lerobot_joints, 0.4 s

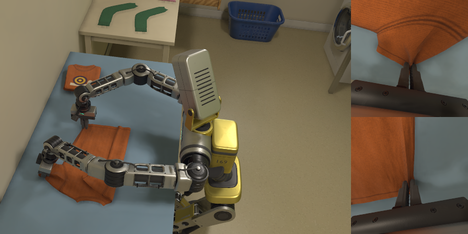R joints 98 22 -105 61 -78 83 -54, 572 -159 14, 1 0 -100, 100 1 1, 5. L joints 95 11 -104 39 95 -69 -150, 674 147 16, 31 0 -95, -1 100 -1, 5. Torso joints 239. Base. Camera 183 1096 1368, -2 -72 -70, -99 -6 10
{"right_j1.pos": 98.4, "right_j2.pos": 22.1, "right_j3.pos": -104.7, "right_j4.pos": 60.7, "right_j5.pos": -77.8, "right_j6.pos": 83.4, "right_j7.pos": -53.5, "right_grip.pos": 4, "left_j1.pos": 94.9, "left_j2.pos": 11.1, "left_j3.pos": -104.4, "left_j4.pos": 39.2, "left_j5.pos": 94.9, "left_j6.pos": -69.2, "left_j7.pos": -150.4, "left_grip.pos": 4, "t1.pos": 238.8, "forward.pos": 0.0, "left.pos": 0.0, "turn_left.pos": 0.0}

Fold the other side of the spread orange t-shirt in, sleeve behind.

{"right_j1.pos": 99.1, "right_j2.pos": 24.0, "right_j3.pos": -104.9, "right_j4.pos": 65.0, "right_j5.pos": -78.9, "right_j6.pos": 81.8, "right_j7.pos": -51.2, "right_grip.pos": 5, "left_j1.pos": 97.3, "left_j2.pos": 14.6, "left_j3.pos": -104.7, "left_j4.pos": 47.0, "left_j5.pos": 93.4, "left_j6.pos": -69.3, "left_j7.pos": -146.1, "left_grip.pos": 6, "t1.pos": 238.4, "forward.pos": -0.2, "left.pos": 0.0, "turn_left.pos": 0.0}
